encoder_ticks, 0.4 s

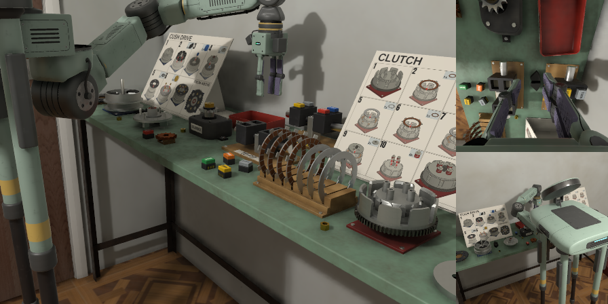R joints -35 116 82 88 64 99 -150, 726 -127 152, -1 0 -100, 100 5 -1, 41. Torso joints 591. Base. Camera -61 -1011 356, 57 76 -31, 81 -59 1
1655,3364,2977,3050,2773,3171,341,41,591,0,0,2048

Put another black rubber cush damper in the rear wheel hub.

1736,3330,3033,3025,2813,3124,307,41,590,0,0,2048
